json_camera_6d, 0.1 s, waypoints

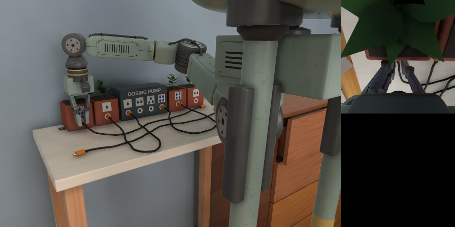R -299 19 895, -2 94 33, 83 -17 53, 13. Base. Camera 315, -1 -96 -28
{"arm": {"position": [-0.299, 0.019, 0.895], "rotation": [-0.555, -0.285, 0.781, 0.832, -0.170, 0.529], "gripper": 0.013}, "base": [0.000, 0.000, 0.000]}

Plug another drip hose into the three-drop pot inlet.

{"arm": {"position": [-0.299, 0.019, 0.895], "rotation": [-0.556, -0.289, 0.780, 0.831, -0.170, 0.529], "gripper": 0.030}, "base": [-0.001, 0.000, 0.001]}
